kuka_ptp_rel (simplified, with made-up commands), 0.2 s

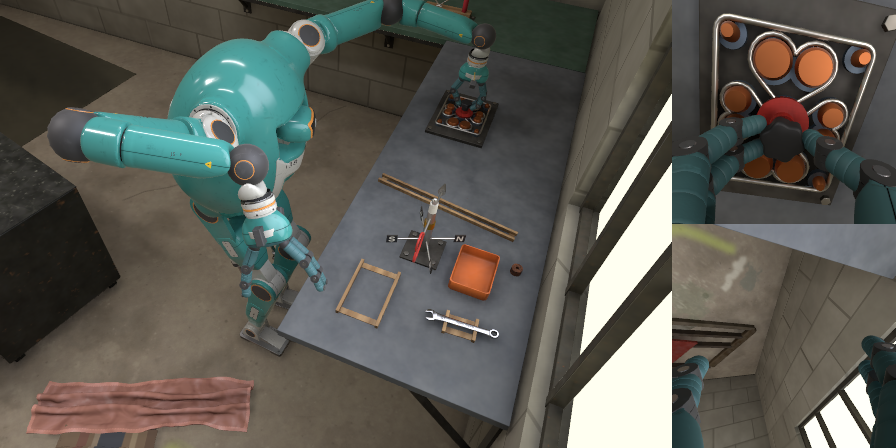R joints 64 136 -40 127 99 -67 10, 367 -495 273, 41 -33 -85, 89 34 30, 126, tips 0 -75 146, 12 74 147, -12 74 147. L joints 71 84 -56 73 -86 87 -166, 505 517 65, -1 0 -100, -99 -13 1, 29, tips 0 23 145, 12 -23 146, -12 -23 146. Torso joints 453. Base. Camera 660 -965 1075, -25 61 -75, 92 40 2

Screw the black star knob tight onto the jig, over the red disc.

L: PTP_REL {A1 0.04, A2 -0.03, A3 -0.03, A4 -0.03, A5 -0.03, A6 0.04, A7 0.19}
L: GRIP(14.5)
L: SET_thumb({thumb_x 0.0, thumb_y 15.4, thumb_z 6.0})
L: SET_index({index_x 0.0, index_y -11.1, index_z 4.2})
L: SET_middle({middle_x 0.0, middle_y -11.6, middle_z 4.2})
